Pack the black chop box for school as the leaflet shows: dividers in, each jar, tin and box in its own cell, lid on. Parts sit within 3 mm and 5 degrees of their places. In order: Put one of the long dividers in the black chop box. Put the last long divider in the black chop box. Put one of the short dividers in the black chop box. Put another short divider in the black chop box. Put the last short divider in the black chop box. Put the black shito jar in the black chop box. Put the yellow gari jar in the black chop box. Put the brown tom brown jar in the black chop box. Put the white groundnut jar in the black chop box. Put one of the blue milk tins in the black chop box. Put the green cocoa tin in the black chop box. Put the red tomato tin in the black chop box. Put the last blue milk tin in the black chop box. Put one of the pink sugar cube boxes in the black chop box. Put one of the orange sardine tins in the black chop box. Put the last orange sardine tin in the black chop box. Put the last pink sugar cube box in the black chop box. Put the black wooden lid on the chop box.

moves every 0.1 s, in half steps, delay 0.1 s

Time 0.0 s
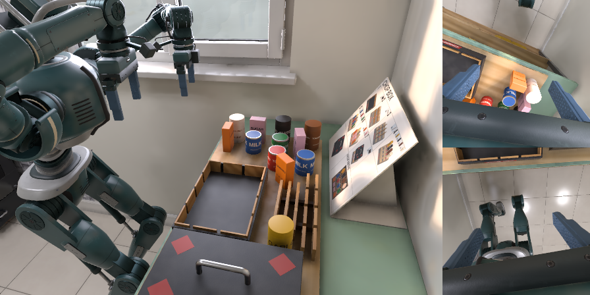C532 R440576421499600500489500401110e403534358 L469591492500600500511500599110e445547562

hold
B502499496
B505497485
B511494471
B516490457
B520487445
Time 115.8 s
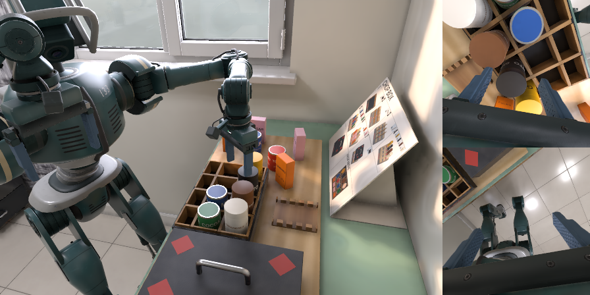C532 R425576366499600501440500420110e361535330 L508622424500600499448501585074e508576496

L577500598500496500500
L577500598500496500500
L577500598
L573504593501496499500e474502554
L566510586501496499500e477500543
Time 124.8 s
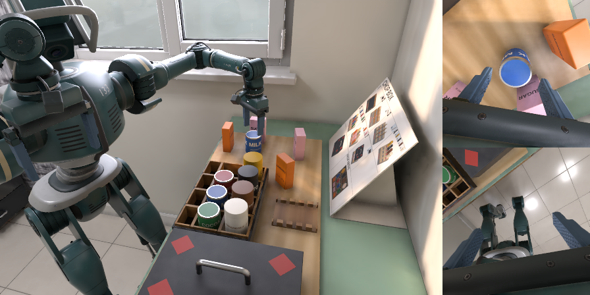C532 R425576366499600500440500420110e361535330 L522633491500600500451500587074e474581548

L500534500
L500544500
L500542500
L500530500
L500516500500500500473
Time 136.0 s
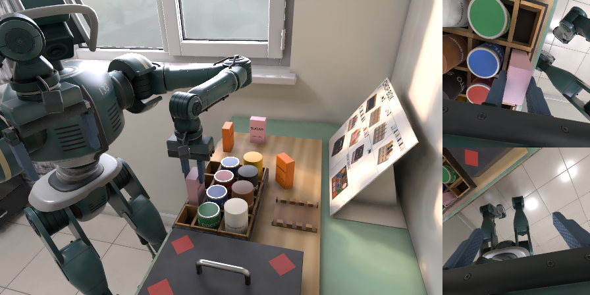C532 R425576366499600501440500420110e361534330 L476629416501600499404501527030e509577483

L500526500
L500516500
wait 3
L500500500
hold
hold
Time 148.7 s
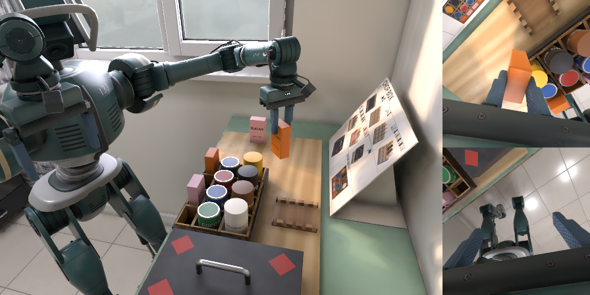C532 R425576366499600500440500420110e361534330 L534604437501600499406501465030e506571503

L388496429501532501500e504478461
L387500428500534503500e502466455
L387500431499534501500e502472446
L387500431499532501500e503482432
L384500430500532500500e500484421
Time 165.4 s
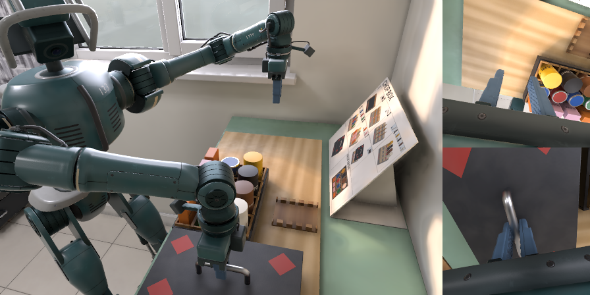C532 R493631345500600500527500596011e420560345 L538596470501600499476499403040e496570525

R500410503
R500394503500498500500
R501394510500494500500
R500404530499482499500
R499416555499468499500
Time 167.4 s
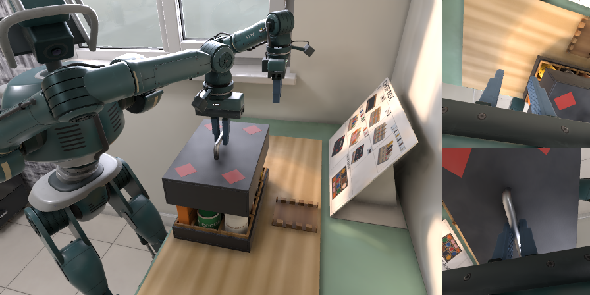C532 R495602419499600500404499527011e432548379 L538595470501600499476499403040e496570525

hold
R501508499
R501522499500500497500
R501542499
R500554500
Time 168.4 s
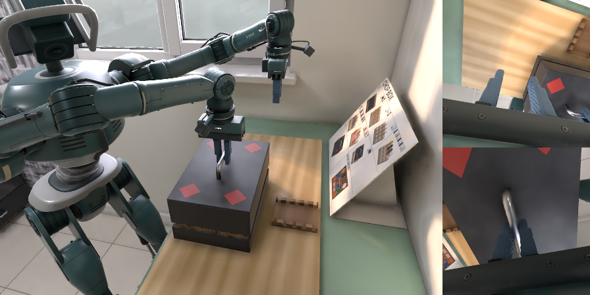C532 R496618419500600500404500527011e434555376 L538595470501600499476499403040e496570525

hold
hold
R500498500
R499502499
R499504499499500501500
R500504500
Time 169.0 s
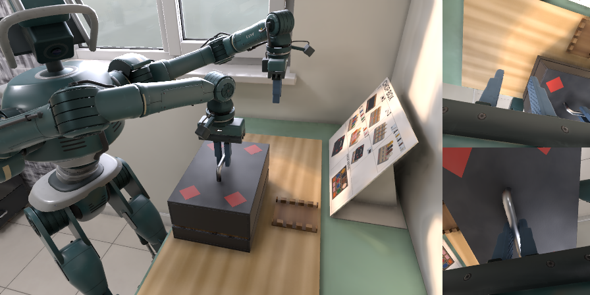C532 R496619418500600500404500527011e434555376 L538595470501600499476499403040e496570525

R499504501
R499506501
R500506500
R500504500
R500504500
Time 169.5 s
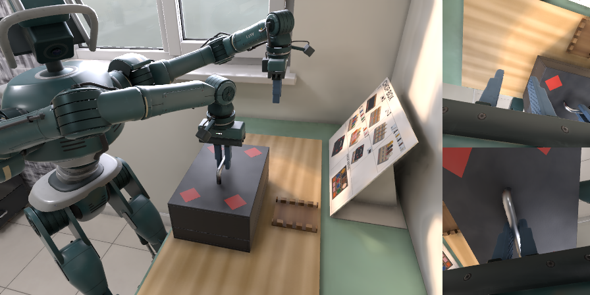C532 R496621418500600500404500527011e434556376 L538595470501600499476499403040e496570525

R500504500
R500506500
R500498500
hold
hold
hold
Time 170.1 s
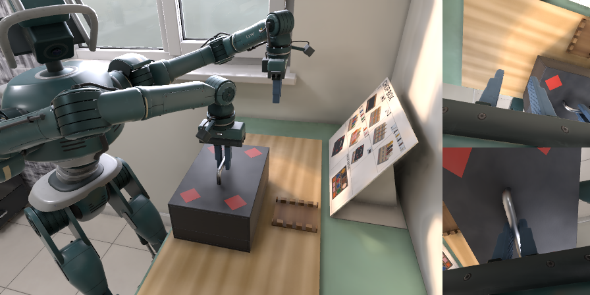C532 R496621418500600500404500527011e435557376 L538595470501600499476499403040e496570525

hold
hold
R500498500500500500512
R500500500
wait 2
R499502501500500500521
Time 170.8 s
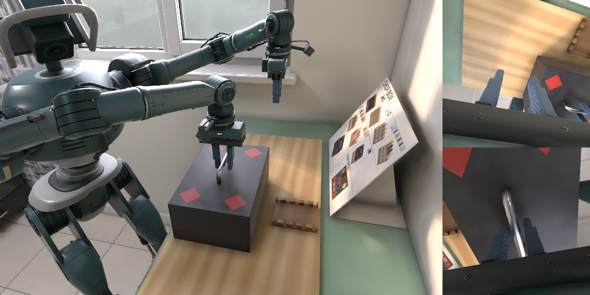C532 R496621418500600500404500527023e435557376 L538595470501600499476499403040e496570525

R499494501
R499484499
R500464497
R500442500
R500428500
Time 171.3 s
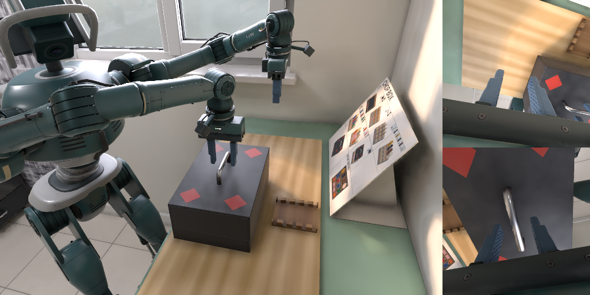C532 R496616418500600500404500528044e434555376 L538595470501600499476499403040e496570525

R499426501
R500440500
R500460500
R500478500
hold
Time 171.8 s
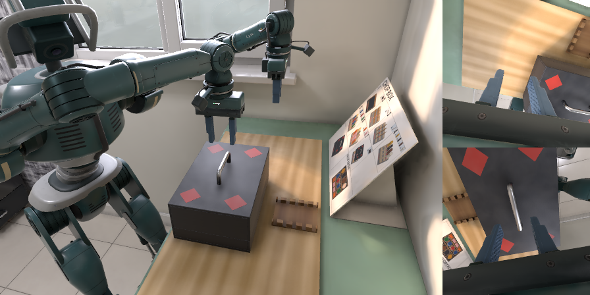C532 R495600418500600500404500527044e432548379 L538595470501600499476499403040e496570525

hold
hold
hold
hold
hold
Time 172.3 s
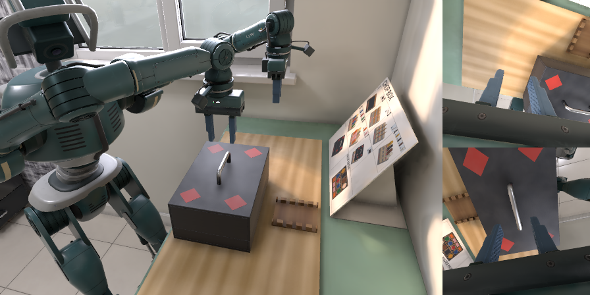C532 R495600418500600500404500528044e432548379 L538595470501600499476499403040e496570525

hold
hold
hold
hold
hold
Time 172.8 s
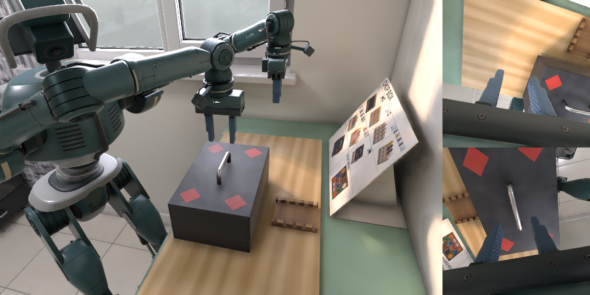C532 R495600418500600500404500528044e432548379 L538595470501600499476499403040e496570525

done
